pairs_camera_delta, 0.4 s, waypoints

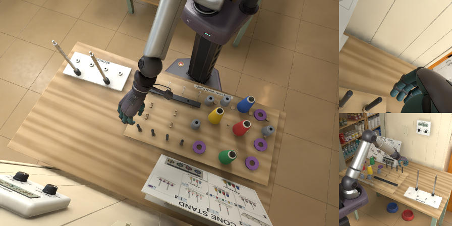R -134 17 773, -6 40 91, -63 69 -35, 28, tips 15 25 124, 21 68 125, 4 68 125, -13 69 122, -28 70 109. Base. Camera 871, 2 -34 -94

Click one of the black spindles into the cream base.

position x=+6 y=+25 z=+7 rotation rx=+1.3 ry=-1.8 rz=-4.1 grip=+1 thumb thumb_x=+0 thumb_y=+0 thumb_z=+0 index index_x=+0 index_y=+0 index_z=+0 middle middle_x=+0 middle_y=+0 middle_z=+0 ring ring_x=+0 ring_y=+0 ring_z=+0 little little_x=+0 little_y=+0 little_z=+0 | base forward=+0 left=+0 turn_left=+0.0
